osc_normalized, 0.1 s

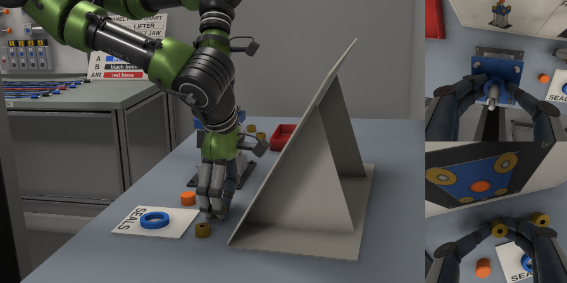R 589 -198 15, -4 -13 -99, -16 -98 13, 16, tips 0 -15 141, 12 18 145, -12 18 146. L 538 -4 147, 1 6 -100, 0 -100 -6, 27, tips 0 23 145, 12 -22 146, -12 -21 147. Base. Camera 836 -1016 387, -29 92 -28, 96 28 -5

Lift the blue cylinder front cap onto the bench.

[0.000, 0.000, 0.000, 0.000, 0.000, 0.000, 0.69, 0.000, 0.000, 0.000, 0.000, 0.000, 0.000, 0.000, 0.000, 0.000, 0.000, 0.000, 0.000, 0.000, 0.000, 0.000, 0.84, 0.000, 0.000, 0.000, 0.000, 0.017, -0.002, 0.000, 0.000, 0.000, 0.000, 0.000, 0.000]
